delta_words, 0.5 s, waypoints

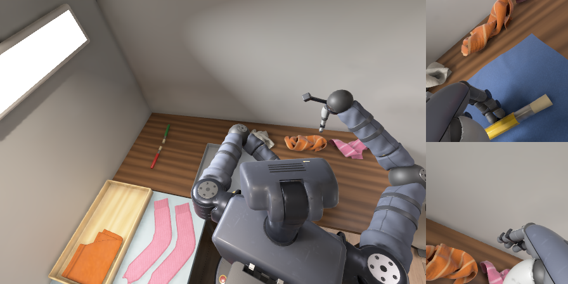R 379 698 617, 0 100 0, 47 0 88, 96, tips 15 -12 123, 21 106 124, 4 106 125, -13 107 122, -28 104 102. L 253 957 441, 0 100 -1, -22 0 -98, 33, tips 15 -23 125, 23 -71 126, 7 -71 125, -10 -40 66, -22 -40 59. Base. Camera 972, -11 78 61, 99 14 0

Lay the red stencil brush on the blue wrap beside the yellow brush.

R right 0 L left 2 up 35 away 2 close 1t500500500i500500500m500500500r500500500l501500501 B500500500
